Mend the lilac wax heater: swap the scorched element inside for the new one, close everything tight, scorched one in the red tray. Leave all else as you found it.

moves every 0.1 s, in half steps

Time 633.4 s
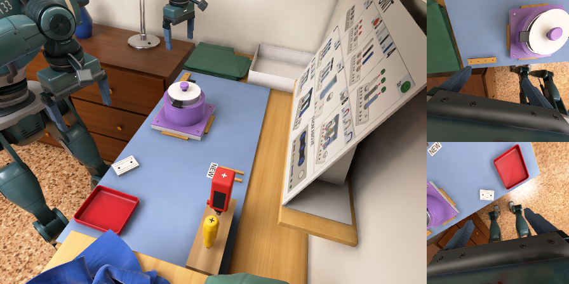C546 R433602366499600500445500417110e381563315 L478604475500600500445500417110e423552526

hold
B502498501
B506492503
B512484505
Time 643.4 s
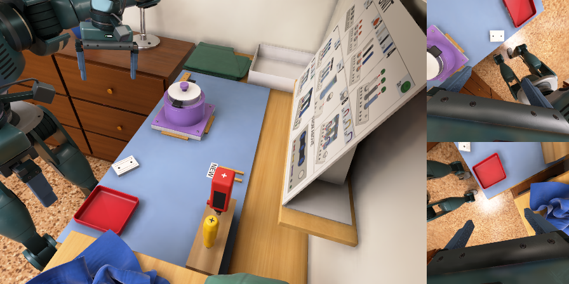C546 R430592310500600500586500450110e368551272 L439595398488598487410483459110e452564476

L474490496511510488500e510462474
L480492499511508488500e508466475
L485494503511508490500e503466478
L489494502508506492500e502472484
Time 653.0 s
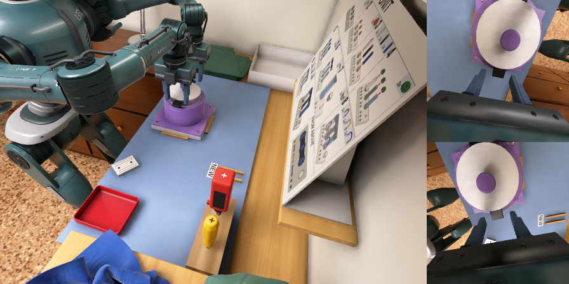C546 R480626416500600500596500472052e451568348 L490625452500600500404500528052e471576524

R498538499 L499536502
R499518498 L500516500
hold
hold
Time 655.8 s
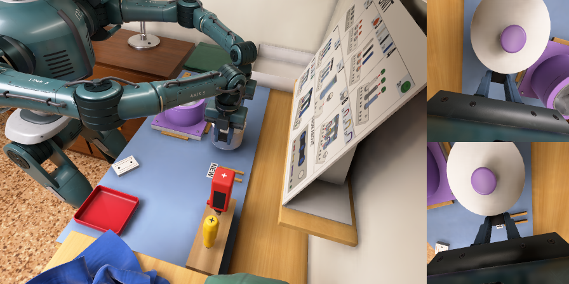C546 R518639387500600501596500473028e453581350 L528638423499600500404499527028e486582485

R500534500 L498536501
R500512500498502501500 L498514501
hold
hold
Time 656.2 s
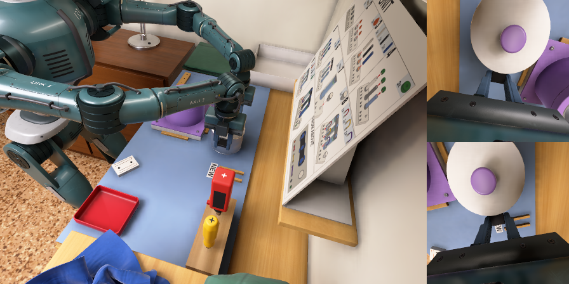C546 R518645387500600500596500473028e453583351 L529644423500600500404500527028e486584484

hold
hold
hold
R500504500500500500520 L498506501500502500520
hold
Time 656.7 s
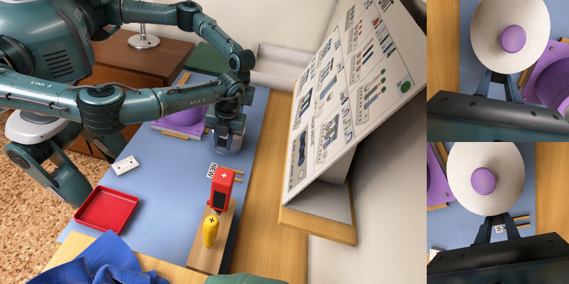C546 R518645387500600500596500473031e453583350 L528644423500600500404500528034e486584484

L500502500500500500500
hold
hold
hold
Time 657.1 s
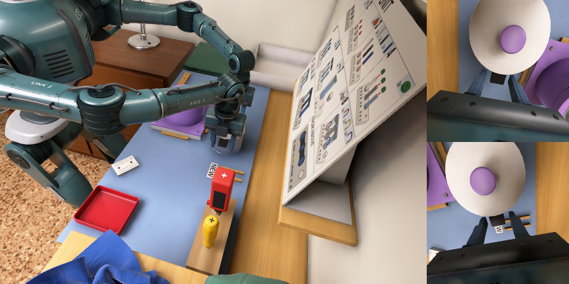C546 R518646387500600500596500473048e453583351 L528645423500600500404500528048e486584484

R498480492500504500524 L501482504500500500532
R497446482501508498500 L503450510
R494430471503516495500e488456458 L502426508
R491442461506526492500e481462443 L501420504
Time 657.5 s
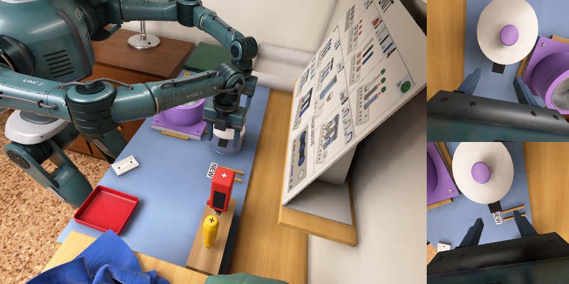C546 R517637384502600501594499467066e452578345 L529635424500600500404500528071e486580486

R492456457507534490500e475470436 L501438502
R494460456507536488500 L500470500
R494458456505534488500
R494458456505534490500
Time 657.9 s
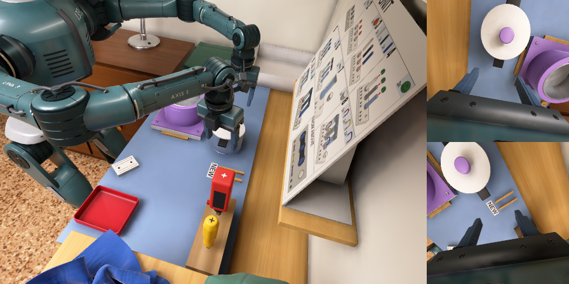C546 R515626373513599504580492441072e446572332 L529627425500600500404500528080e486576486

R493458454507534490500
R491458455507534490500
R491456455507534488500
R494458456507536488500
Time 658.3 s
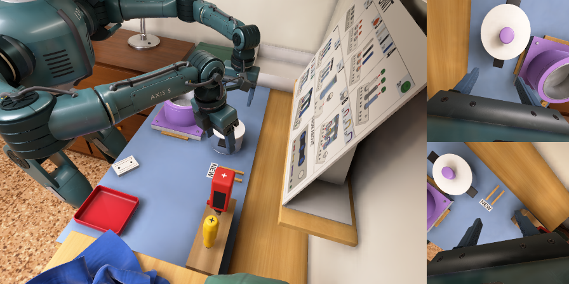C546 R513617363523597505561489422072e439568322 L529627425500600500404500528080e486576486

R493458454507536490500
R491458455505534490500e468478470
R491458455505534490500e467476472
R493458454507534490500
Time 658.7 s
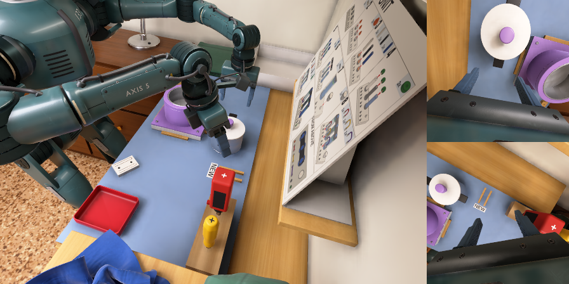C546 R512608353531595502537490408072e432564315 L529627425500600500404500528080e486576486

R493458454507534488500
R491458455507534488500
R491456455507534490500
R492456452505534490500
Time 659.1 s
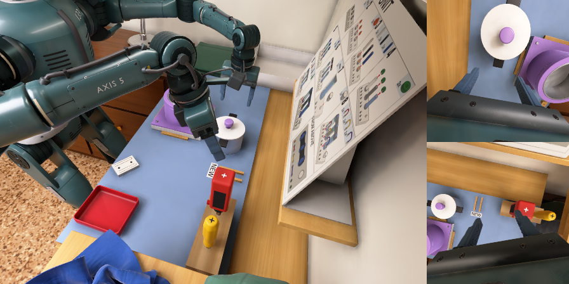C546 R510599344539592498515492401072e425561309 L529627425500600500404500528080e486576486

R492458452505534490500
R491460455507534488500
R492466457507536488500e471484486
R493478460505536490500
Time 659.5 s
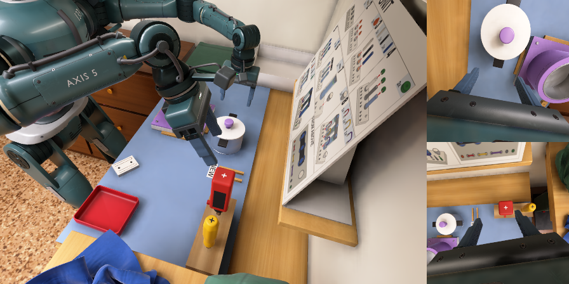C546 R508591334545589491487497401072e419559306 L529627424500600500404500528080e486576486

R494500466504528493500
R494530473503518495500
R496556480501508498500
R497570490
